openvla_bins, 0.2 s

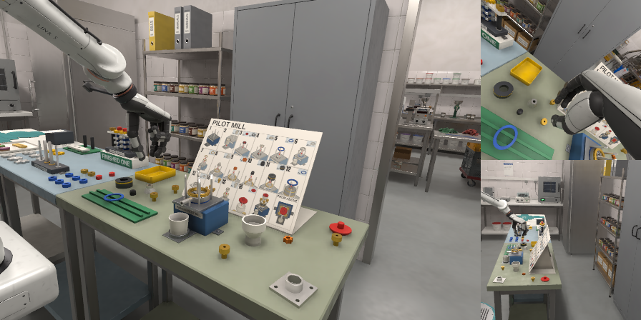R -296 -23 885, -1 97 24, 53 -20 82, 30, tips 22 41 177, 33 92 178, 9 92 178, -14 57 94, -30 56 84. Base. Camera 371, 5 -97 -25

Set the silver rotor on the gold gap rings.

120 135 147 131 101 122 56 128 128 128 128 128 128 128 128 128 128 128 128 128 128 128 128 128 128
